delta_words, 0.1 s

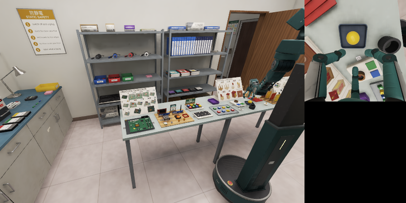R 1202 721 1451, 0 100 1, -67 1 -74, 57, tips 0 -37 153, 32 18 153, -32 19 153. Base. Camera 810, -1 46 89, 100 2 0

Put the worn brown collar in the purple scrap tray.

R left 53 down 1 away 2 tipaway 0 open 1t500500500i499500500m500500500 B500500500
